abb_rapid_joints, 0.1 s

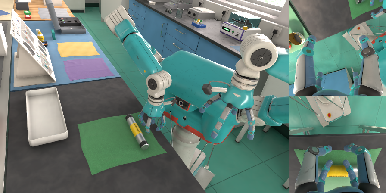R joints 149 40 -108 117 130 -58 65, 354 -32 28, 1 0 -100, 94 35 1, 44, tips 0 -28 123, 29 0 123, 0 29 123, -29 0 123. L joints 154 75 -96 104 -43 104 -28, 377 228 241, 0 0 -100, 0 -100 0, 126, tips 0 73 123, 73 0 123, 0 -73 123, -73 0 123. Torso joints 161. Base. Camera 890 309 605, -66 -49 -57, -65 75 12
T_ROB_R: MoveAbsJ [148.7,39.5,-107.7,116.6,129.8,-58.2,65.4], vmax, fine, tool0;
T_ROB_R: g_MoveTo 44.1;
T_ROB_R: Set_thumb [0.0,-28.4,122.7];
T_ROB_R: Set_index [29.4,0.0,123.0];
T_ROB_R: Set_middle [0.0,29.1,123.1];
T_ROB_R: Set_ring [-29.1,0.0,123.0];
T_ROB_L: MoveAbsJ [154.0,75.2,-95.7,103.8,-43.4,103.9,-28.4], vmax, fine, tool0;
T_ROB_L: g_MoveTo 126.1;
T_ROB_L: Set_thumb [0.0,72.7,123.1];
T_ROB_L: Set_index [72.8,0.0,123.1];
T_ROB_L: Set_middle [0.0,-72.8,123.1];
T_ROB_L: Set_ring [-72.8,0.0,123.1];
Set_torso [160.7];
Set_base [0.0,0.0,0.0];

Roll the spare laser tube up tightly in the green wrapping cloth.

T_ROB_R: MoveAbsJ [148.1,38.9,-108.3,117.1,128.7,-56.9,66.2], vmax, fine, tool0;
T_ROB_R: g_MoveTo 32.7;
T_ROB_R: Set_thumb [0.0,-25.7,121.7];
T_ROB_R: Set_index [23.5,0.0,121.5];
T_ROB_R: Set_middle [0.0,22.7,121.6];
T_ROB_R: Set_ring [-23.1,0.0,121.4];
Set_base [-0.1,0.0,0.0];
